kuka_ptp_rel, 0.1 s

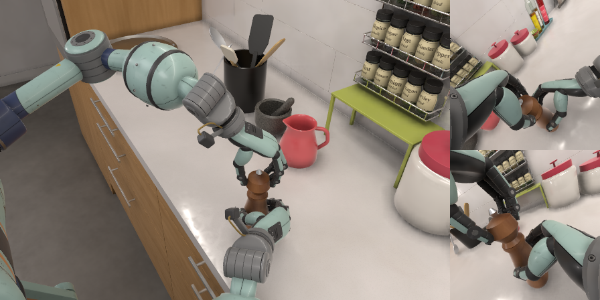R joints 34 28 -33 114 -142 55 -101, 583 -29 997, 15 85 -50, 99 -16 1, 46, tips 16 15 124, 21 75 125, 4 78 125, -12 74 122. L joints 106 21 -93 95 76 -66 49, 581 -29 1085, 0 1 -100, -87 49 0, 41, tips 16 -19 124, 22 -76 125, 4 -75 125, -12 -68 122. Torso joints 393. Camera 226 -494 1636, 40 67 -63, 86 -51 0

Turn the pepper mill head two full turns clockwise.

R: GRIP(31.7)
L: PTP_REL {A1 -1.67, A2 0.30, A3 1.97, A4 -2.24, A5 5.05, A6 0.87, A7 -11.62}
L: GRIP(26.2)
